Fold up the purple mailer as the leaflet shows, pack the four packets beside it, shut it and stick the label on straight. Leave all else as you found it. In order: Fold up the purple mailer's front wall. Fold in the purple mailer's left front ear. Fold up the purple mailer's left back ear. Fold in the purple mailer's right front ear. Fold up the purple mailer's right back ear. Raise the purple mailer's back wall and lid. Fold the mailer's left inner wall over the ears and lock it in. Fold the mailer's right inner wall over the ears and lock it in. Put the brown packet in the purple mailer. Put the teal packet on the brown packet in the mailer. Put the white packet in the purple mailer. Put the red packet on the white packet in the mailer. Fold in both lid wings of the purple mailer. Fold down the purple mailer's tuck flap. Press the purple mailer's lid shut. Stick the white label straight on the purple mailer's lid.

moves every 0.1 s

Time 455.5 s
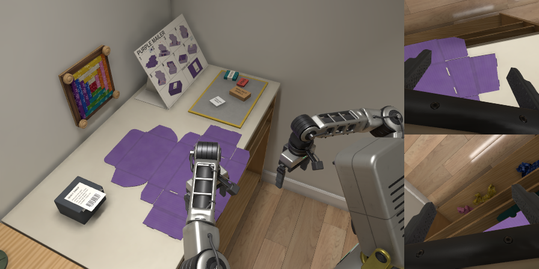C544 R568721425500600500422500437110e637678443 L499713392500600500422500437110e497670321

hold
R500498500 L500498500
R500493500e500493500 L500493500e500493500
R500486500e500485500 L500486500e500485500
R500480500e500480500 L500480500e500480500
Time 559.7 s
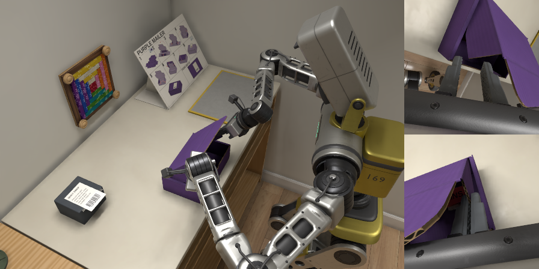C544 R510722478437572530550507587002e562679532 L489713420491583555513447583029e524684326

L502491502518499473500
L502491502517499473500
L502490502517499473500
L501489502518499473508
L500489501518499473500
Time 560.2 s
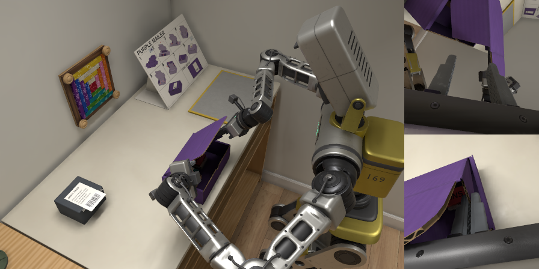C544 R510722478437572530550507587002e562679532 L490707420529551581473423558045e524689326

L499488501518499474500
L499488501517499474500
L499488502516499475505
L502490507514499479500
L505493514510500485500e499508505
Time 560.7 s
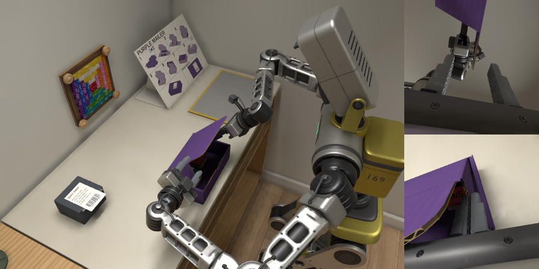C544 R510722478437572530550507587002e562679532 L489701422541508591437430534050e525697329

L509496521505500492500e497505506
L512498527502500497460
L510500522501500499460
L504501510500500500468
hold
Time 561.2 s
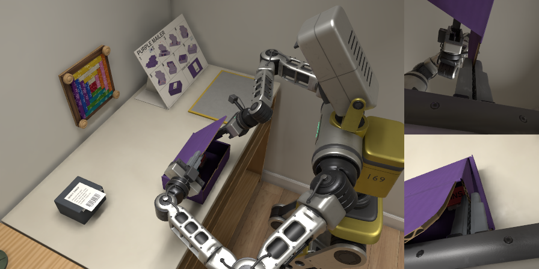C544 R510722479438572530550507586002e562679532 L494700432541500591432433531002e523700332

hold
hold
R500500500500500500520
hold
hold
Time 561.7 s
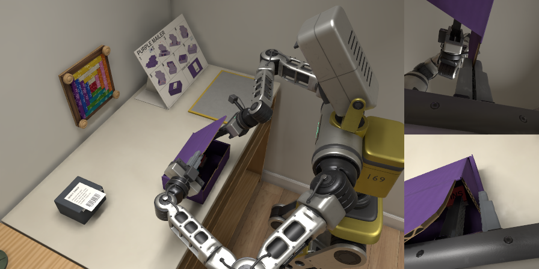C544 R510722479438572530550507587022e562679532 L494700432542500591432433531002e523700332

hold
R501498501500500499500
R509489502497499494500
R516480506495497489500
R519481521496497489500
R513487535498496491507
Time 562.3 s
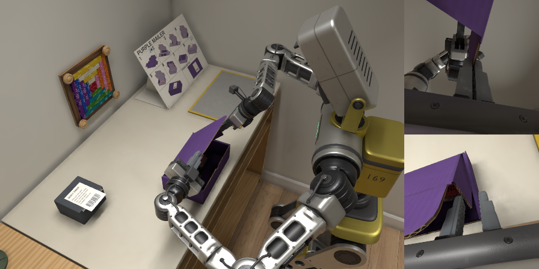C544 R515716483446581525548505588022e568675538 L494700432541500591432433531002e523700332

R491494540499496492500
R469498534500496492507 L501501500501500503500
R457503521500496493500 L504505498507500514500
R453507506500497495513 L507510497512500525500
R451512488500498498500 L507513497514500530500
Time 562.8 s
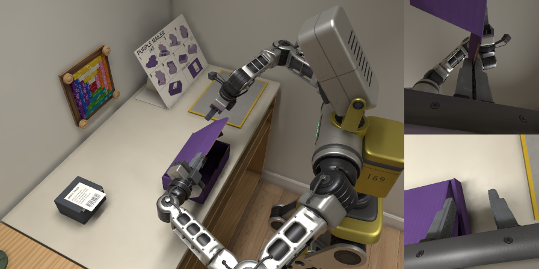C544 R500716497456588520542500591049e571675540 L495702431541500591447419524002e524702331

R451515473500499499511e461502465 L506514497514500531500
R455516466 L505514498514500531500
R459514463 L504514498514500532500
R465515461 L504515498515500532500
R470516460 L503516498514500531500e507510501
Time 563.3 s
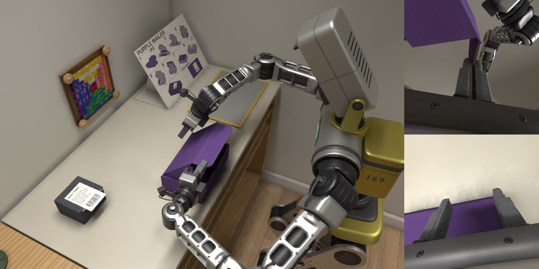C544 R479723482458588519541500591060e552677520 L498709430541500591495400502002e528709331

R474515458 L502515499514500531500e505509503
R478515459 L501515500514500532500
R483517464 L500515500514500532500
R488518472 L498515501514500531500
R494519484 L498515501514499531500
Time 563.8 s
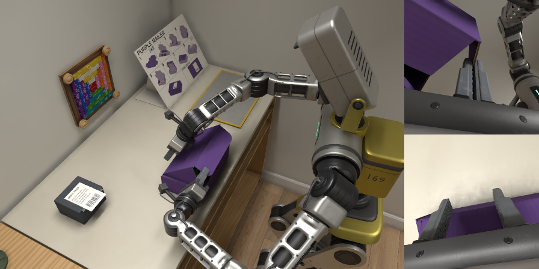C544 R467731463457588520541500591060e544681498 L499717430541500591550416477002e531715333

R499519494500500501500 L499512501512499526500
R501511498 L502504500502500504500
L505496498493500485528
L507491497493500484500
L505490494496500492500
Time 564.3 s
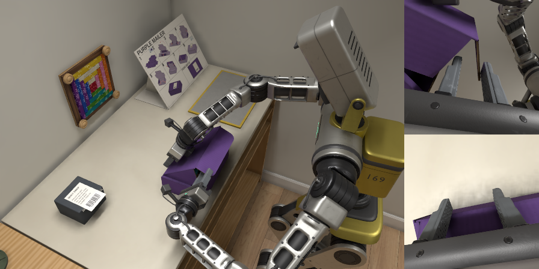C544 R466737460456588520541500591060e544684497 L500719429540500591558423474030e532716332

R500501500 L499489484
L495487477498499501494
L499481482492492505500
L506475493486486510494
L513474506483484512500
